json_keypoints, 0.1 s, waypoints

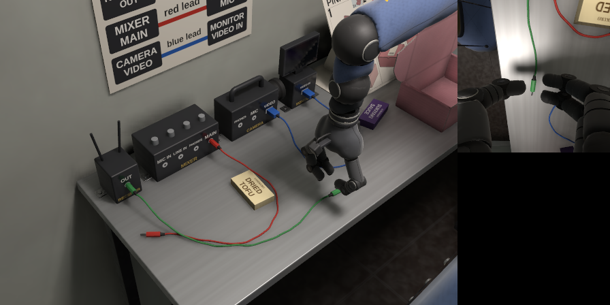R 569 -158 59, 0 0 -100, 99 13 0, 24, tips 0 -24 158, 15 22 160, -15 22 160. Base. Camera -38 434 903, 64 -35 -68, -48 -88 0
{"arm": {"points": [569.1, -157.7, 178.7, 547.1, -160.3, 58.8, 590.6, -154.7, 58.7], "thumb": [0.0, -23.8, 158.2], "index": [15.2, 22.4, 159.7], "middle": [-15.2, 22.5, 159.8]}, "base": [0.0, 0.0, 0.000]}

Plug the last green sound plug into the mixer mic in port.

{"arm": {"points": [570.4, -162.2, 144.8, 549.1, -165.1, 24.8, 591.9, -159.8, 24.8], "thumb": [0.0, -24.8, 158.6], "index": [15.2, 22.2, 159.5], "middle": [-15.2, 23.0, 159.6]}, "base": [0.1, 0.0, 0.000]}
